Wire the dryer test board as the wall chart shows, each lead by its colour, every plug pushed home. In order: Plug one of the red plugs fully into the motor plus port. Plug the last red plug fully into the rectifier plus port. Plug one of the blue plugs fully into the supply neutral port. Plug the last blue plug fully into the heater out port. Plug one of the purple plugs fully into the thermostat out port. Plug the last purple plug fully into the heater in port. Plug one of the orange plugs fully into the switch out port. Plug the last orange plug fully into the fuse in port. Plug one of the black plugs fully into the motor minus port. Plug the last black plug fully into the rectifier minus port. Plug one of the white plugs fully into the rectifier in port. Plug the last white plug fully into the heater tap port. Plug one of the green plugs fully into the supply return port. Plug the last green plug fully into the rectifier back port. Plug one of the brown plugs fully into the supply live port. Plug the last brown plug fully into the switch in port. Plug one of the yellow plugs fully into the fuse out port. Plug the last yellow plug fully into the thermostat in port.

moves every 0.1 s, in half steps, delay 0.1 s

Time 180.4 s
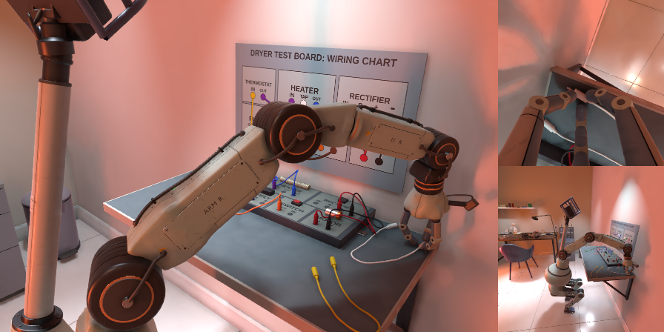C522 R606625440515598512423519439018t500483647i515508647m485509647e516548406

R500506500t500499500
R500504500
R503504500500500500500
R504504501503500497500
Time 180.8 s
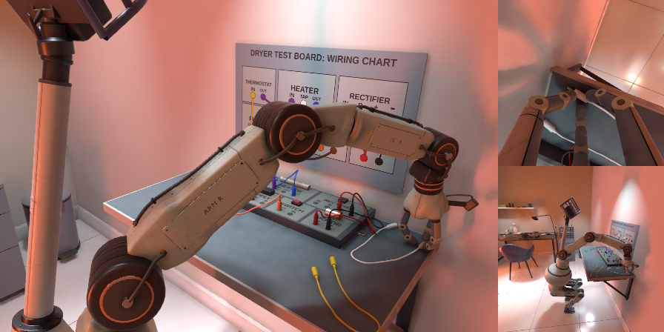C522 R606625440515598512423519439018t500483646i515508647m485509647e516548406

R503504503504500496500
R503504503503500494500t500498501
R501504501501500496500
R501502501503500497500
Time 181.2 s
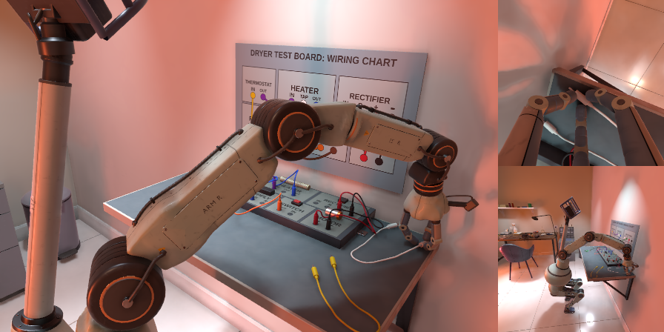C522 R607625441518597514424523439017t500484646i515508647m485509647e515546406

hold
R501502499503500497500t500498501i495498500m505497500
R500504500504500496500
R500504500505500494500t500499501i495497500
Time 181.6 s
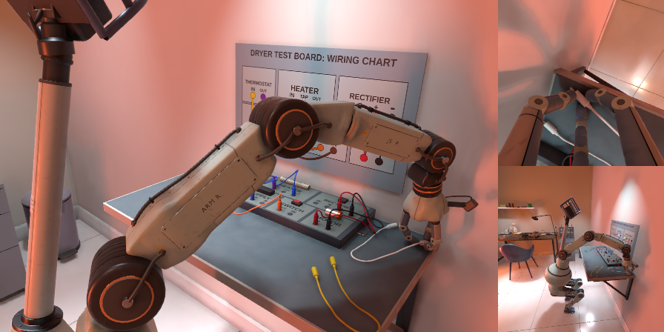C522 R608625441520597516425526439017t500483646i514508647m486508647e514545405

R501504501507500493500i498499499m501499499
R501504501507500490500t500504498i495497497m505498497
Rt500507497i491495495m510496495
R501504501503500497500t500509496i489494494m513494494
